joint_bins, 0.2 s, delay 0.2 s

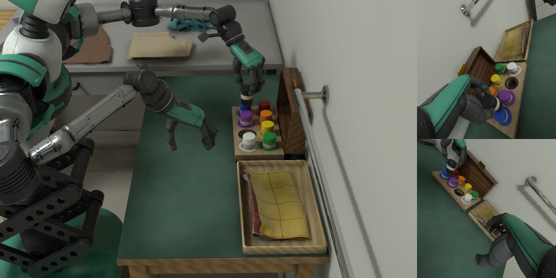R joints 106 80 -74 126 -101 71 -147, 506 -251 162, 0 0 -100, 97 25 0, 63, tips 15 8 124, 21 86 125, 4 86 125, -13 87 122, -27 89 109. L joints 101 34 -75 80 84 -61 -1, 669 66 131, 4 -3 -100, -70 71 -5, 28, tips 15 -24 124, 24 -68 125, 6 -67 126, -10 -43 56, -22 -42 51. Torso joints 131. Base. Camera 560 -1279 898, -1 82 -58, 100 -1 -2

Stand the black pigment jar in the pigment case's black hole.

128 128 128 128 128 128 128 167 128 128 128 128 128 128 128 128 128 128 128 128 128 128 128 128 114 127 121 122 129 135 37 128 128 128 128 128 128 128 128 128 128 128 128 128 128 128 128 128 128 128
